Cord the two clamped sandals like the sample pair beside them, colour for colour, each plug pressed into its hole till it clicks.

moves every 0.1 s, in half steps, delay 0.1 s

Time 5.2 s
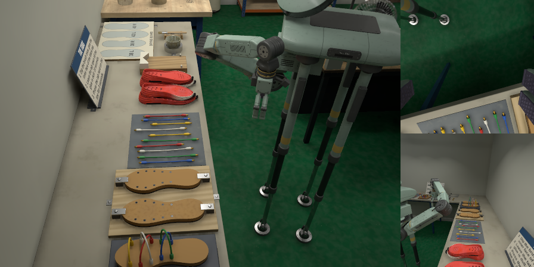C541 R556703521500600500478500403120e507677588

hold
R500494500
R500480500e500482500
R500466500e500466500
R500464500e498460501
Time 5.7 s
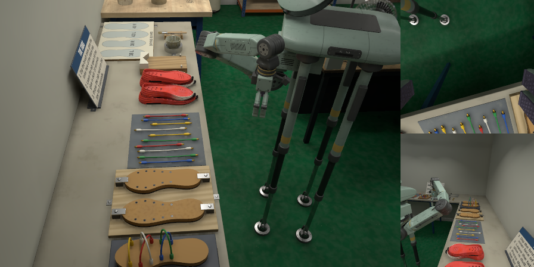C541 R556699521500600500478500403120e507673588

R500470500e498466501
R500484500
R500496500
hold
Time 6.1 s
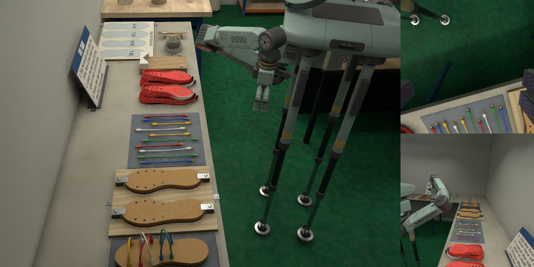C541 R556695521500600500478500403120e507669588

hold
hold
hold
B499502501
B499506502
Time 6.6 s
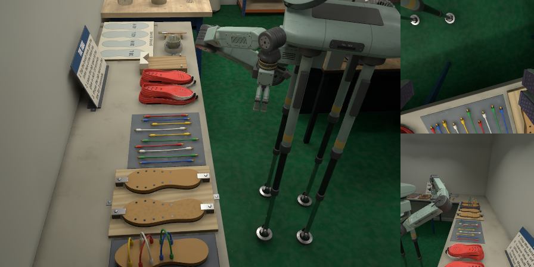C541 R556695520500600500478500403120e507669588

B498509503
B497512504
B497515506
B496519507
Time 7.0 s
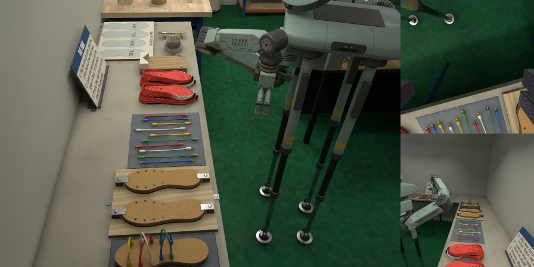C541 R557695514500600500479500402120e507669581

B495522507
B495524508
B494526510
B493529510
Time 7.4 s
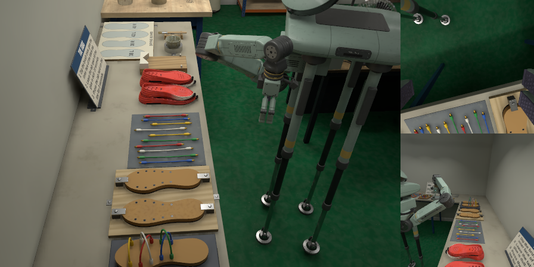C541 R559695501500600500482500402120e508669567

B493532511
B492534512
B491536513
B491537513
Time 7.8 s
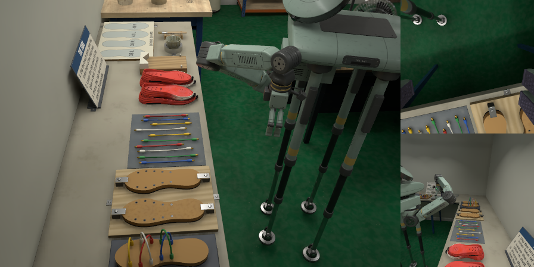C541 R563695483500600500485500401120e509669547

B491539514
B491541515
B490543515
B490543515
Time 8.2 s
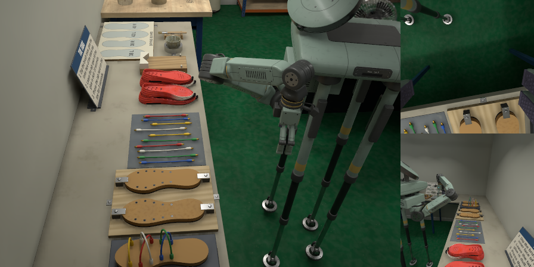C541 R568695462500600500489500401120e511669523

B490544516
B490544516
B489545516
B489545516
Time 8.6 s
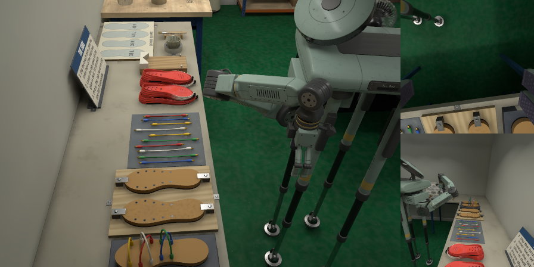C541 R575695439500600500494500400120e515669497

B490544516
B490543515
B490544515
B490543515
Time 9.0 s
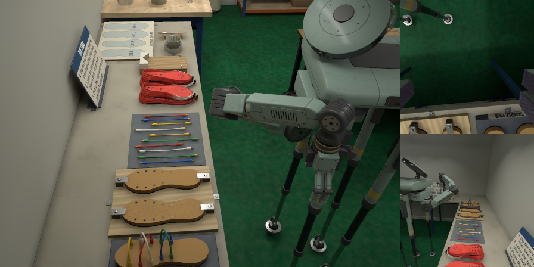C541 R583695416500600500499500400120e521669472

B490541515
B490540515
B491539514
B492537513
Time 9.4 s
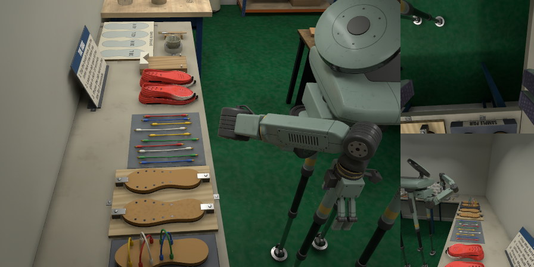C541 R591695396500600500504500400120e527669448

B492535512
B492532512
B493529511
B494528510
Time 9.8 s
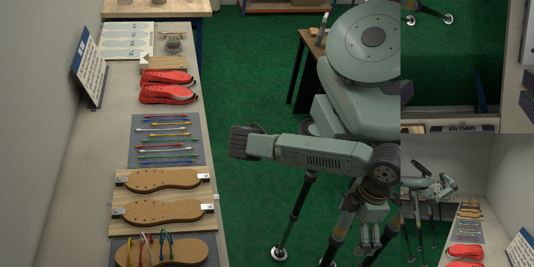C541 R599695380500600500507500400120e532669430

B495525508
B495523508
B495520507
B496516506
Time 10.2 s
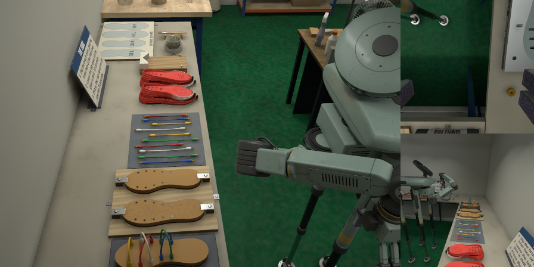C541 R604695368500600500510500400120e536669417

B497513505
B498510504
B499507502
B499504501
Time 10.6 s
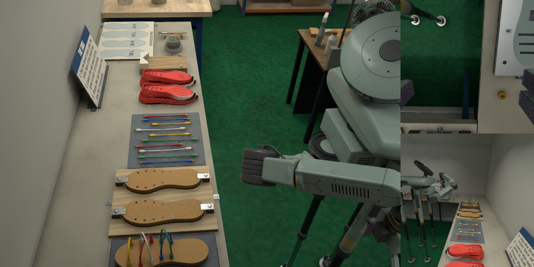C541 R607695363500600500511500401120e538669411

hold
hold
hold
hold
hold
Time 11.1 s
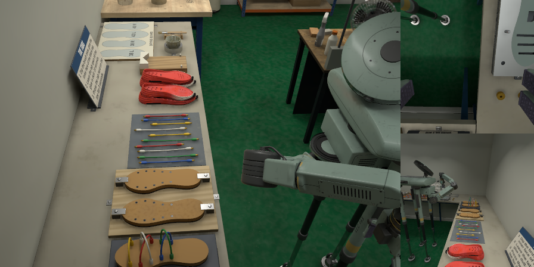C541 R607695363500600500511500401120e538669411

R493480498491506496500
R484458494480512489500
R473432491470518481500
R463406485458524474500
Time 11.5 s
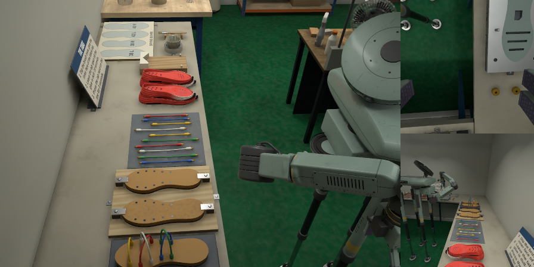C541 R603686361507599486502486401120e535668417

R454382486448530469500
R445364488442532462500
R440356494440532456500e458532572
R441356498440530455500e463538560
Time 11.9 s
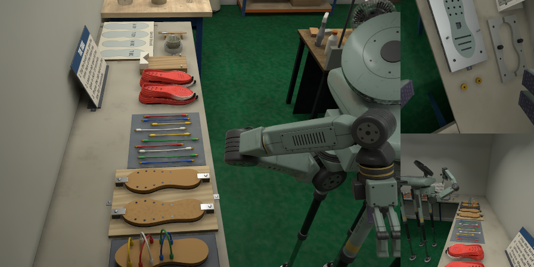C541 R592658359524580445471451417120e526672433

R443356503441528452500e468538555
R443358512444524449500e474538547
R441356519444522447500e476540540
R443362526446520449500e479540531
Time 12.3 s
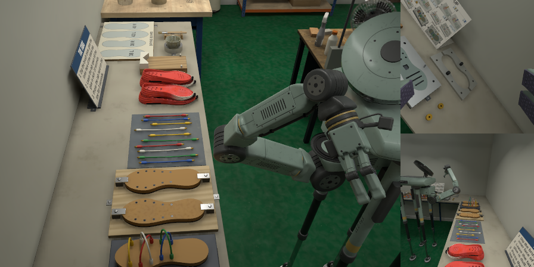C541 R580627362533537413437440450120e520680444

R449366533448514448500
R451368541448510448500
R449368549448506446500e487532514
R454374559450502446500e491526505
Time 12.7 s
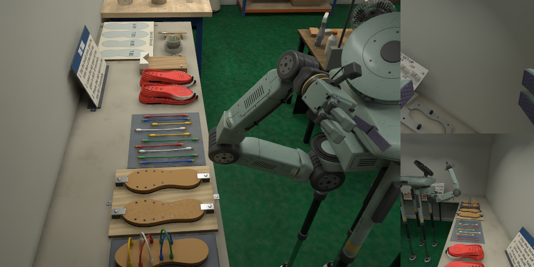C541 R568597371530489405413457477120e517686449

R457382562454496446500e494520500
R459384570454492446500e495518495
R462396573457486450500e497512488
R464400579457480450500e498510484
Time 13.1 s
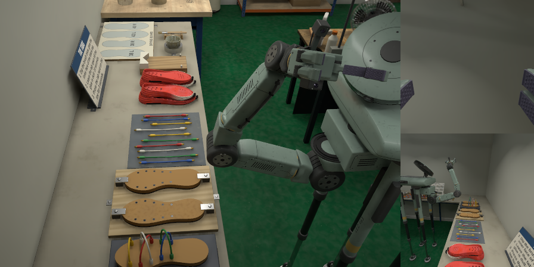C541 R559573386523450417403487481120e516689448

R465410582459476451500e500506477
R467418584460472455500e502504464
R468430586463466458500e504506453
R469440590463460458500e507506442
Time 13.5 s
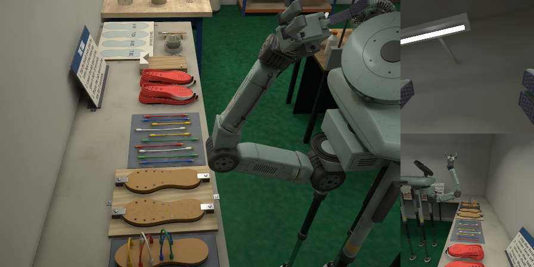C541 R551555405516422439409512461120e517689442

R468452592462456461500e511508428
R468464592461452465500e518510414
R464482593458448470500e526514399
R463498591458448474500
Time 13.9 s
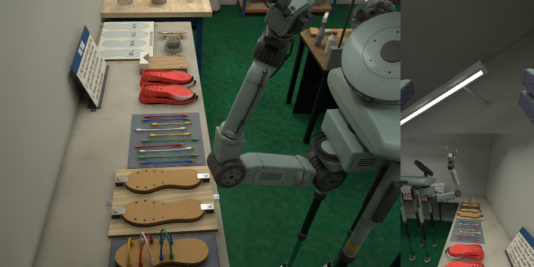C541 R544547426510406468433517428120e520691426

R461514592455448479500
R461528592453450482500
R455546591450454485500
R455560591447458488500
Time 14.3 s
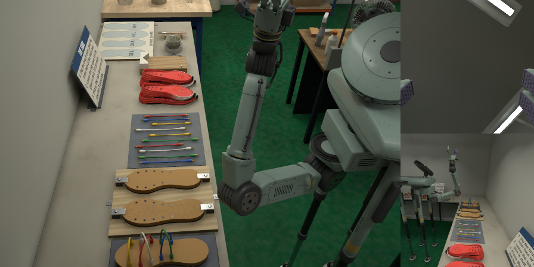C541 R535552447502400504465496406120e530695404

R453572592445464488500
R456580589445468488500
R456590587443474489500
R454602588439478490500
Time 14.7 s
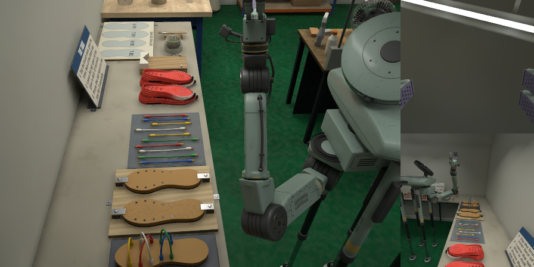C541 R524570467488410542486460409120e546696386

R451610586439482488500
R453614584440486488500
R456620581442492485500
R454626579440494486500
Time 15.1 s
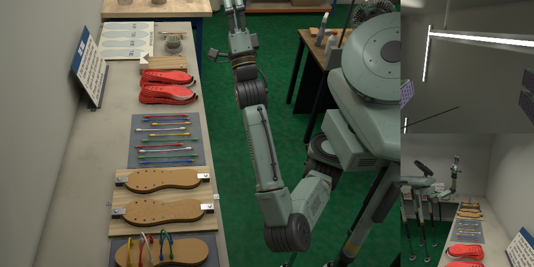C541 R514595485475437574488426434120e557694379

R454632579438498486500e510482499
R457636576438502486500
R459640576438506486500
R458640572438508486500e476470525
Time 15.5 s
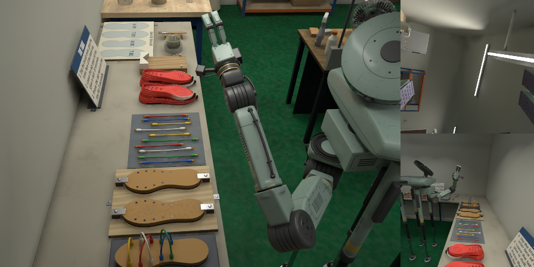C541 R504625502472479594479406473120e555692381

R461642569437512489500
R464642566437514489500e444480551
R462648567435518489500e435476566
R463646562435520489500e431476580
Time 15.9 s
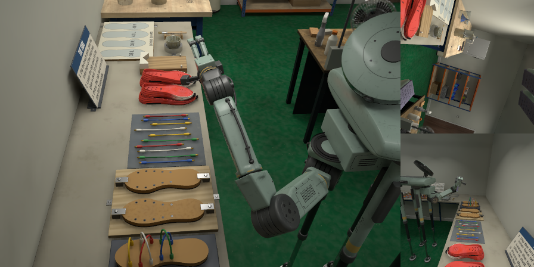C541 R495656517483527595471407521120e544687391

R469646559431522492500e427476595
R469646554429524493500e427478610
R471646552428524495500e428484628
R472646549424524496500e431492646
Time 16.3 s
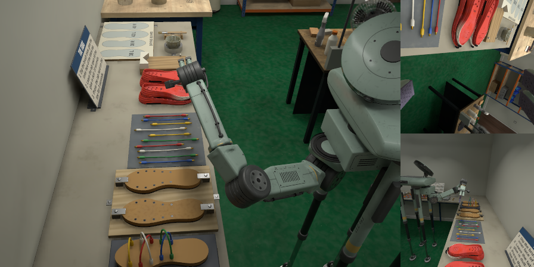C541 R488688529502571570475432569120e527684415

R473640545423520499500e445492654
R476626540424518503500e462496660
R480606533433514506500
R486580525448508506500
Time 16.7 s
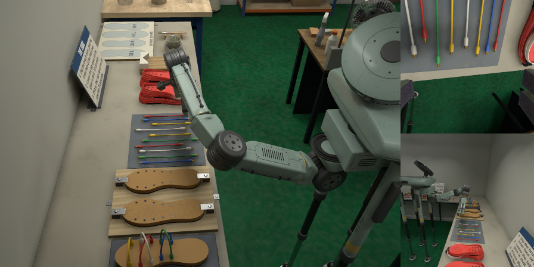C541 R483716538509597522487479597120e518683448

R490556515460506507500
R493538510473504508500
R497518505
R500506500496500501500
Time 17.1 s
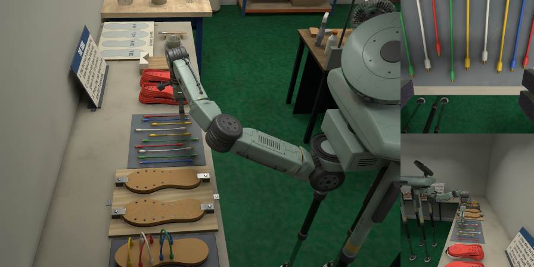C541 R481724540506600501490500600120e518684461

hold
hold
hold
hold
R500510500500500500460
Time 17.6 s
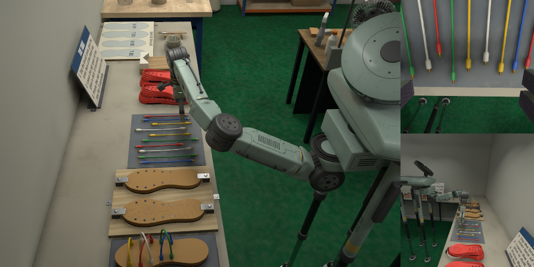C541 R481725540506600500490500600120e518684461

R501526502500500500460e498504494
R501546502500500500460
R502558501502500501460
R504568501502500499460
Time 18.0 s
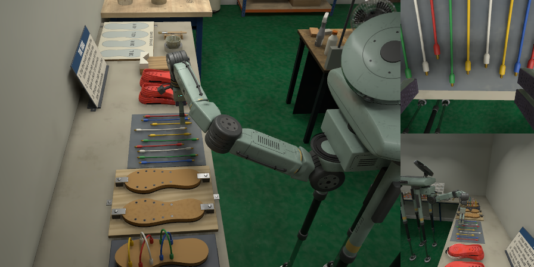C541 R482732540506600500490500600105e516687459

R502564501500500500460e491526490
R503550503500500500460
R502532501500500500460
R500514500500500500460
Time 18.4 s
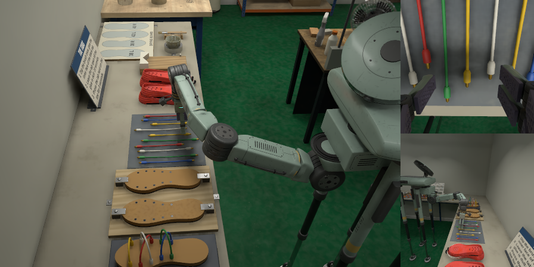C541 R482744541506600501490500600069e515692458

R500504500500500500460
hold
hold
hold
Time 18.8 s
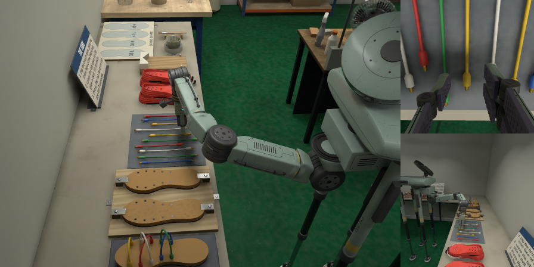C541 R482745541506600501490500600032e515693458

hold
R499518498
R499536498
R499540498
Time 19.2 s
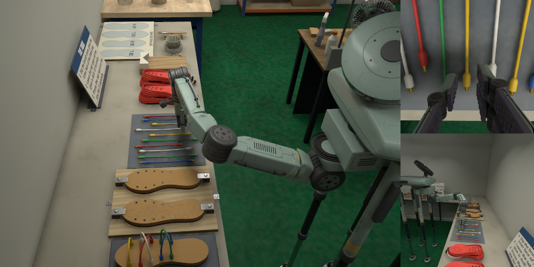C541 R482748540506600501490500600024e514695457

R500530500e498512494
R500518500e501502496
R500506500
hold
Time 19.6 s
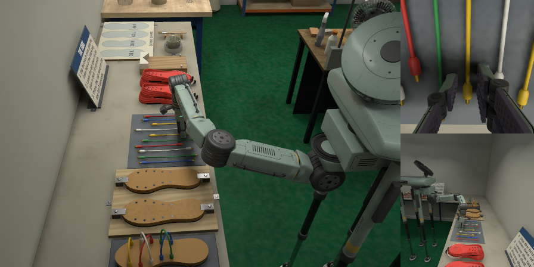C541 R482753540506600501490500600024e514696457

R500500500500500500476
hold
hold
hold
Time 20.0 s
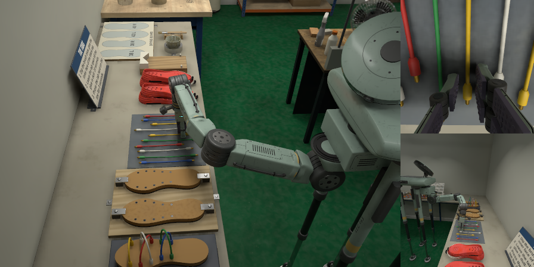C541 R482753540506600501490500600014e514696457

hold
hold
hold
hold
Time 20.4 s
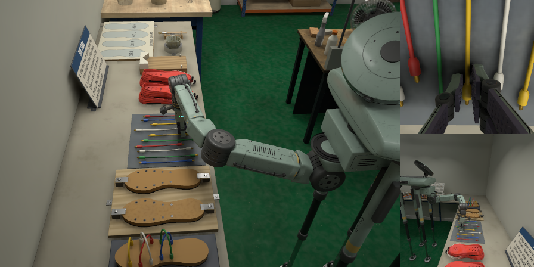C541 R482753540506600501490500600011e514696457

R500488500501500502500
R500474500500500506500
R498456501498500521500
R496444499497500540500
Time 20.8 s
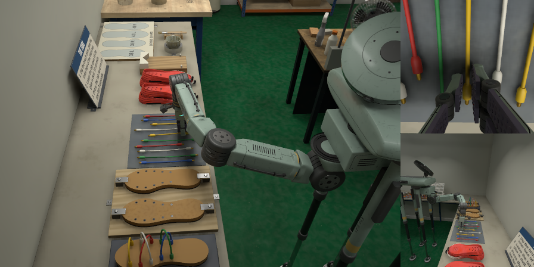C541 R482750540502600500490500600011e515692456

R495438495494502560500e518442476
R492438486493500572500e511466472
R483442461492500577500e504492455
R473444433492500577500e511482437
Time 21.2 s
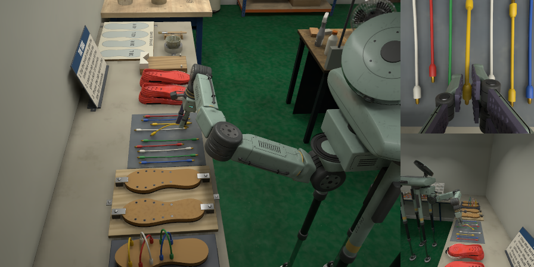C541 R481736538457590496491500600011e517685449

R466452408493500572500e514490417
R464458394495500564500e519494405
R464474385496498545500e525498397
R465488383496498524500e528518392
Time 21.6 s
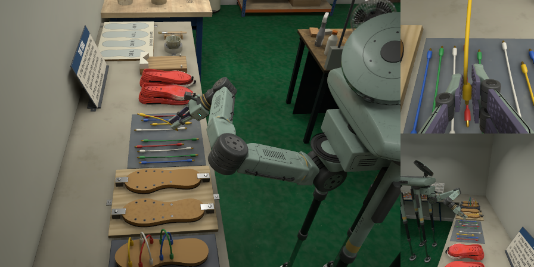C541 R474727518419558494492499600011e522683429

R466496379497498513500e534538383
R467498381500500508500
R467500382
R467500382499498504500
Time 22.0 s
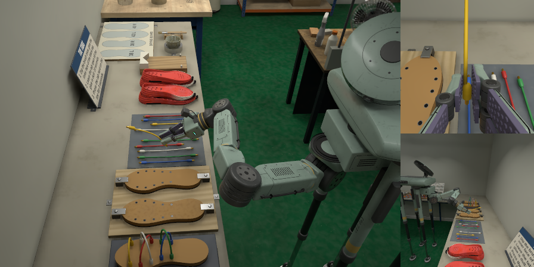C541 R467726491414550493491499600011e533689403

R467500382500498506500
R467502381
R467500381499500504500
R467500381500500506500e585518431
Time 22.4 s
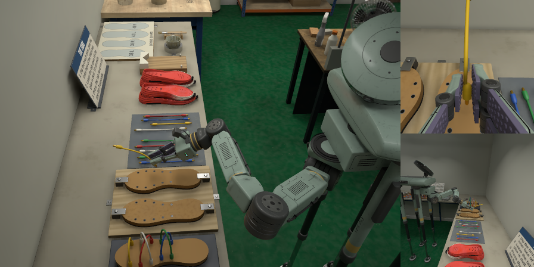C541 R459725465412547492490499600011e550694384

R468502384502500506500
R467502382501500504500
R467510389499500504500
R469520405499500504500
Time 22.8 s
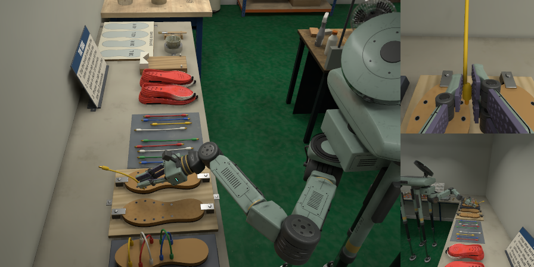C541 R452726439410544492491498600011e566698373

R472538431
R477550455
R488544478
R496526493
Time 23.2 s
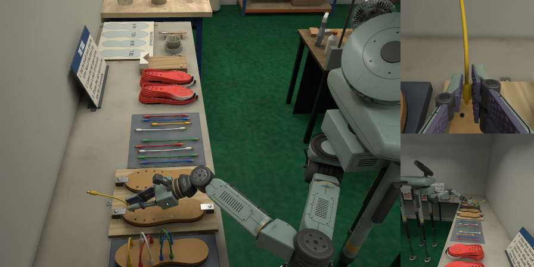C541 R447734426410542492491498600011e570706370

R499510498
R500504500
hold
hold
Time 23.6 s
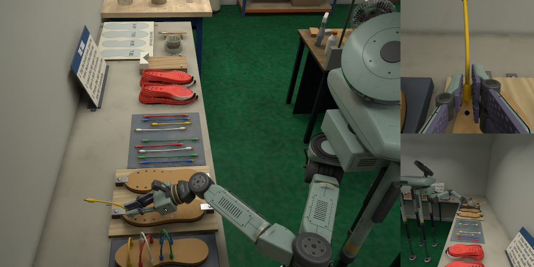C541 R447737425410542492491498600011e570707370

hold
hold
hold
hold
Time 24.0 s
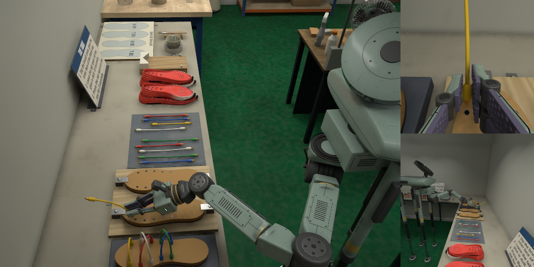C541 R447737426410542492491498600011e570707370

hold
hold
hold
hold
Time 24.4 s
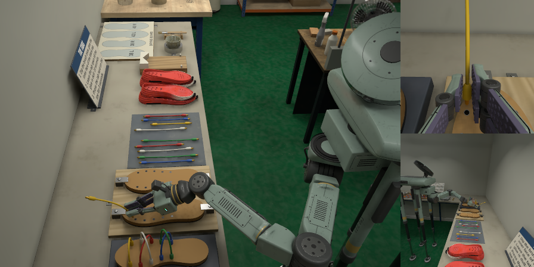C541 R447737426410542492491498600011e570707370

hold
R506504500
R511506501
R508510500
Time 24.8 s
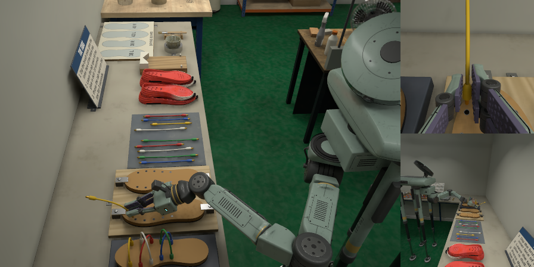C541 R448737426410542492491498600011e571707370

R502512501
R498510501
R498508501
R502508499
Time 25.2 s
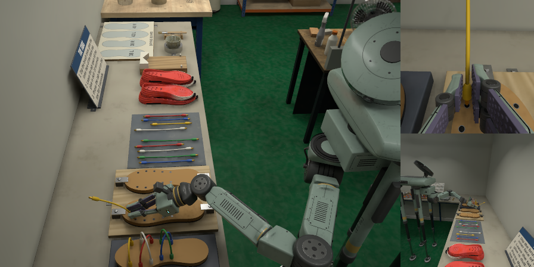C541 R448740426410542492491498600011e570709370

R504508501
R508506500
R513504501
R515504500
